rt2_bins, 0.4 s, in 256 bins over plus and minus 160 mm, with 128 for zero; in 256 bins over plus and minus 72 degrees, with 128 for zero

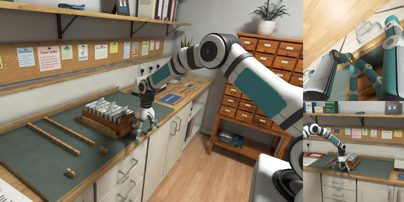R 667 -260 870, 1 0 -100, 100 -2 1, 11, tips 0 -14 146, 96 -31 142, 8 11 145, -8 11 145, -100 -32 140. Base. Camera 235 478 1410, 44 -81 -39, -85 -51 10

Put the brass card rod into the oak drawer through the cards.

0 128 128 128 128 128 128 236 128 107 142 128 128 128 137 143 139 119 144 140 128 128 128 128 128 128
